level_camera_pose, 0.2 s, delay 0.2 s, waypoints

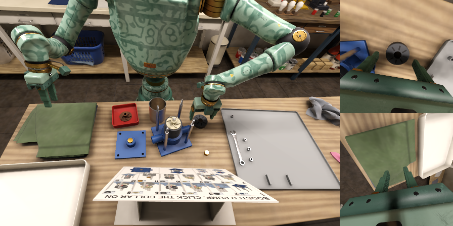R -413 488 387, -7 94 -33, 11 -33 -94, 38. L 200 606 427, 0 100 0, 99 0 10, 92. Base. Camera 660, 6 81 59, 100 -8 0
R397622347493594467511467406038 L550651357500600500599500510092 B500500500

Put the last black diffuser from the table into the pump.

R397622347493594467512468406038 L551661358500600500599500510092 B500499500
